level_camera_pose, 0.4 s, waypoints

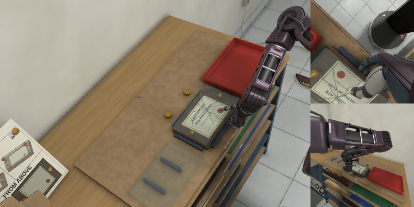R 125 1011 733, -68 53 50, 43 85 -32, 43, tips 12 11 105, 20 67 105, 6 67 105, -8 34 56, -18 33 50. Base. Camera 1089, -12 77 63, 99 15 0
R531753433432553550543585468043t500500500i500500500m500500500r500500500l500500500 B500500500

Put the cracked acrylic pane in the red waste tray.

R532755433429547552538588472043m500501500
